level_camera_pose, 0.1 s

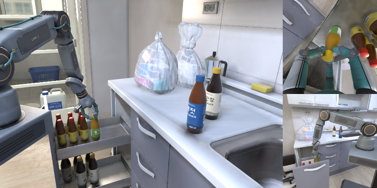R -268 559 1138, 32 93 18, -58 4 81, 22, tips 0 -21 147, 16 8 146, -16 8 146. Camera 1285, 0 34 94, 100 -1 0
R433640535532593518442504581022t500500500i500500500m500500500

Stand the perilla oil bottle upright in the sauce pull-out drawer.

R433648535532593519442503581007t500518491i485486489m513486491
